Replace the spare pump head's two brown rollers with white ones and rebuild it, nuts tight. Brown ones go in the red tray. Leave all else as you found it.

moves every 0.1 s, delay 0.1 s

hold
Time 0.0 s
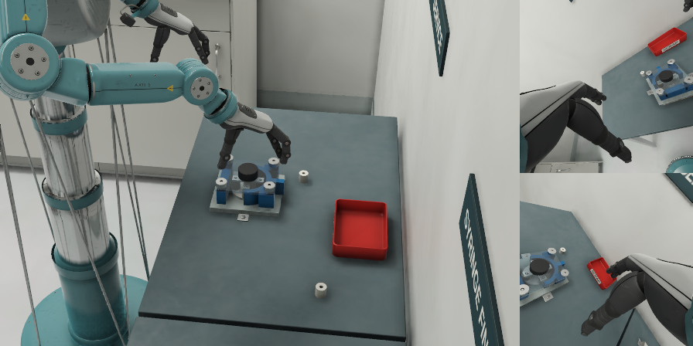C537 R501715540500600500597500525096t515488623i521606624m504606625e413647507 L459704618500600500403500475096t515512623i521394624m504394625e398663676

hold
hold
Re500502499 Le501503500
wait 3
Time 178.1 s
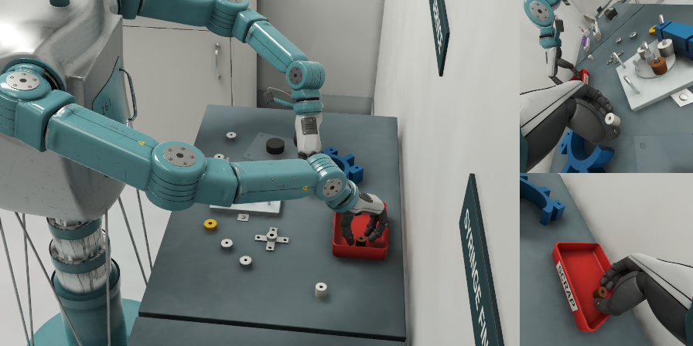C537 R556758534500600500592500539028t515525624i524568625m507568625e469694500 L530761590500600500486500599031t515476624i523430625m507430625e484699667

R491455508500501500500e498470482
R478459519500504500500
R464473531500506501500
R455486540501507501500
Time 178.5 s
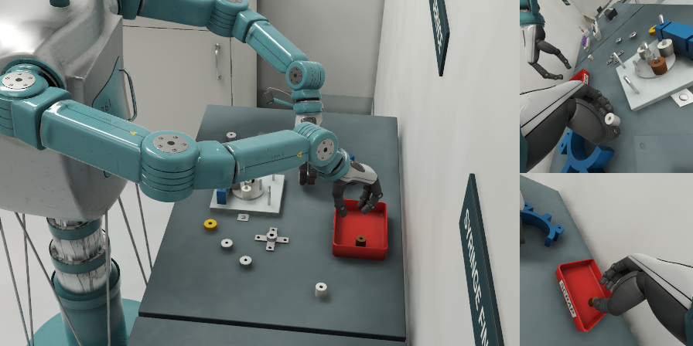C537 R550742540500600499593500536028t515525624i524568625m507568625e468684493 L530761590500600500486500599031t515476624i523430625m507430625e484699668

R451495544501508501500
R449500545500508501500
R449500546500508500500e506498510
R450500546501508500500e509499516
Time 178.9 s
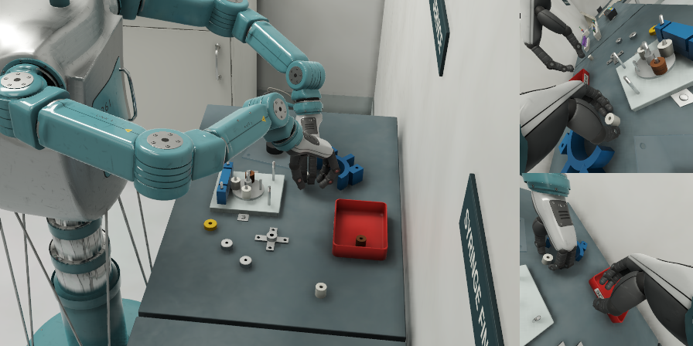C537 R529740558500600499597500525028t515525624i524568625m507568625e466680490 L530761590500600500486500599031t515476624i523430625m507430625e484699668

R450500545501508501500e512501524
R451501543500508501500
R454501541500507501500
R465506531500505501500
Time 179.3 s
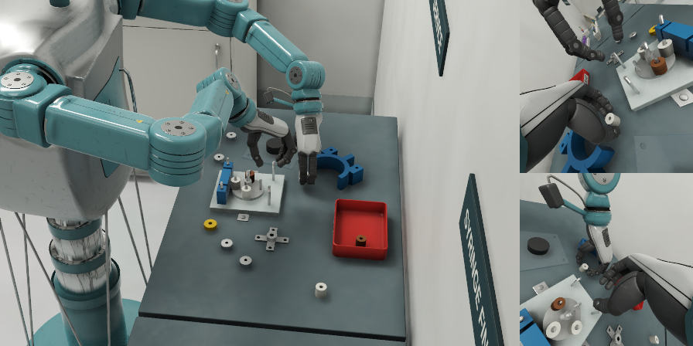C537 R508740576501600500599499514028t515525624i524568625m507568625e471681499 L530761590500600500486500599031t515476624i523430625m507430625e484699668

R478514520500504501500
R489526510e502515512
R497534503e499517506
R500531500e498516502
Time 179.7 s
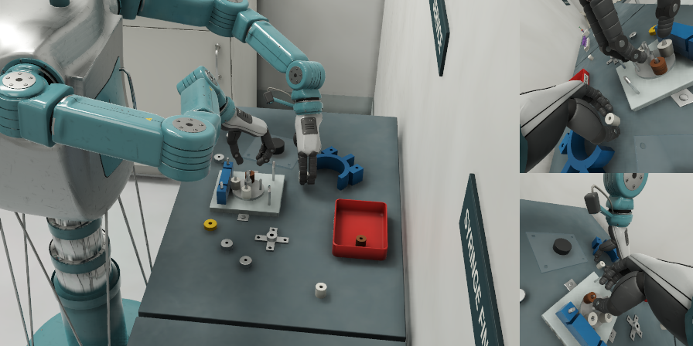C537 R499748583500600500600500509028t515525624i524568625m507568625e473686508 L530761590500600500486500599031t515476624i523430625m507430625e484699667

R500522500e498513501
R500512500e499507500
hold
hold
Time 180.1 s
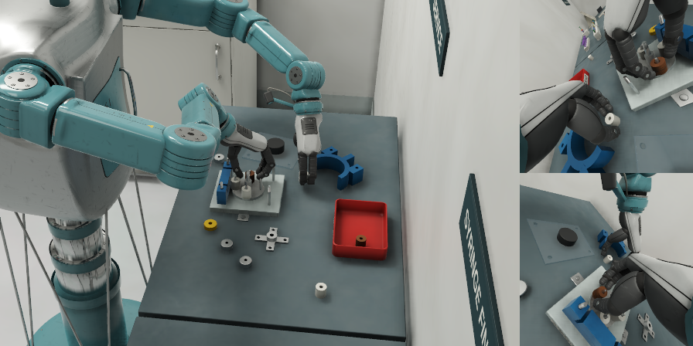C537 R499756583500600500600501509028t515525624i524568625m507568625e473691509 L530761590500600500486500599031t515476624i523430625m507430625e484699667

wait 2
Rt500501500i500499500m500498500 Lt500499500i500502500m500501500
Rt500505500i500494500m500495500 Lt500494500i500507500m500507500
Ri500490500 Lt500489500i500511500m500511500
Rt500504500i500496500m500495500 Lt500499500i500501500m500501500
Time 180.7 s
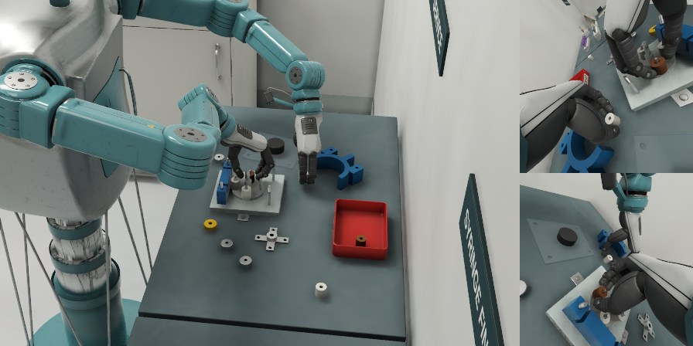C537 R499756583500600500600500509022t515528624i524565625m507565625e473691509 L530761590500600500486500599024t515473624i523434626m507434625e484699668

Rt500504500i500495500m500495500 Lt501494499i500503499m500503499
Rt501500500i500499500m500499500 Lt502489497i499506498m499504498
Rt501504499i499497499m500499499 Lt502483495i499509497m499509497
Rt501509497i499496498m500498498
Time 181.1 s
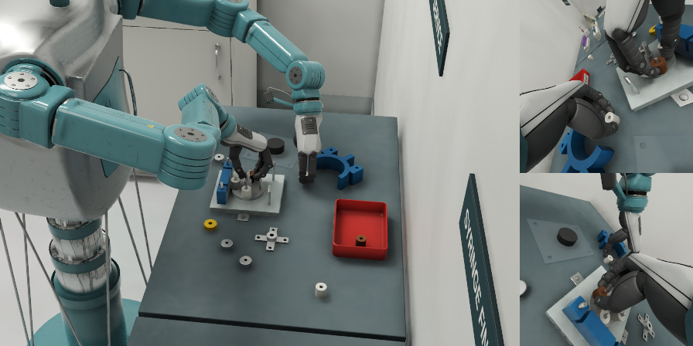C537 R499756583500600500600500509016t515530624i524561626m507562625e473691509 L530761590500600500486500599014t515467624i523438625m506439625e484699668

Rt501507498i499497499 Li499509498
Rt500507498i499496499 Lm500505498
Rt501508498i499495499m499497499
Rt501509498i499494498
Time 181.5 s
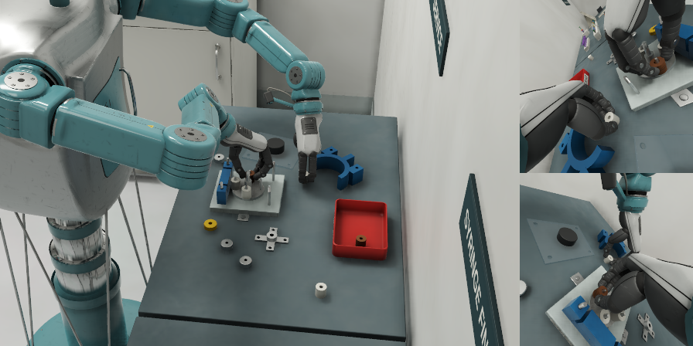C537 R499756583500600500600500509014t515532624i524561625m507561624e473691509 L530761590500600500486500599013t515467623i524438626m506440624e484699668

Ri499493498m500496499
R500494500t501510497m500496499
R500485500
R500470500
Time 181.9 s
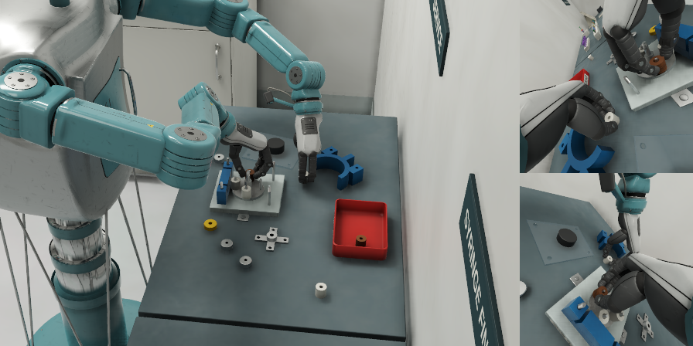C537 R499754583500600500600500509013t515532624i524560625m506561625e473691509 L530761590500600500486500599013t515467623i524439626m506440624e484699668

R500457500e503474496
R503457498e502473495
R506467496500499500500e500479494
R518481489500497500500t501511497i499492498m500495498
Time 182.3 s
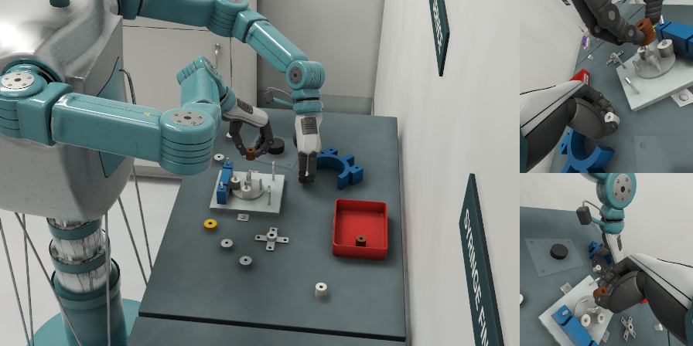C537 R500738583500600500600500509013t515532624i524560625m506561625e474682508 L530761590500600500486500599013t515467623i524439626m506440624e484699668

R532493481500495500500
R545499473500493500500
R553500469500492500500e491498478 L500499500
R556500467500492500500t501513496i498492497m500494498e493497484 L500492500
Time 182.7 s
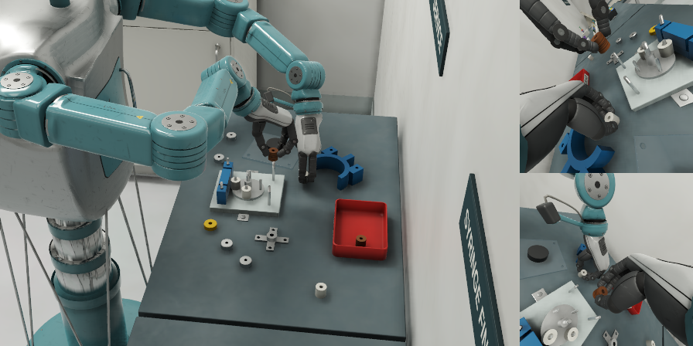C537 R515735574499600500598501518013t515532624i525559626m506560625e472679500 L530761590500600500486500599013t515467623i524439626m506440624e484699668

R556500466500492499500t501515496e496499491 L500482500
R556500466500491499500t501515495i498491497e498502496 L499466499
R556500466500491499500t502515495m499494497e502504504 L496452497
R554502468500492499500e504507512 L484454490500501500500
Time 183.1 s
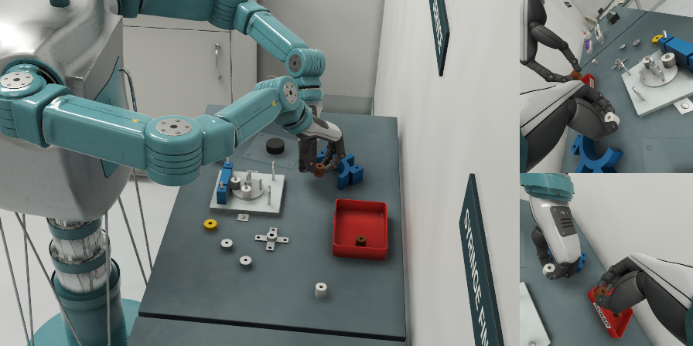C537 R539735560499600500596501530012t514532624i524559625m507560625e470678496 L530751590500600500485500599013t515467623i524439626m506440624e485695669

R549506470500492499500e508511520 L469467483500502500500
R536519479500494500500e507516523 L456483476500503500500
R521533488500497500500e505521520 L450495472500503500500
R509535496e502520514 L459505476500503501500t501487496i498509497
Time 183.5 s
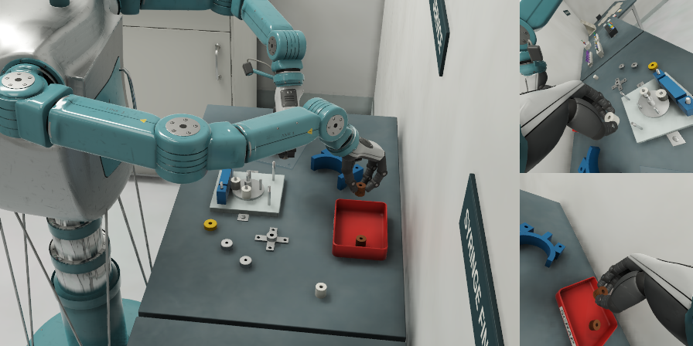C537 R557740550499600500592501539012t514533624i524559626m506560625e472683504 L516739582501600500488500599013t515467623i524439626m506440624e485687671

R502528499500499499500e500515507 L472514484500502501500
R500516501 L486519492
L495521497
L500515500
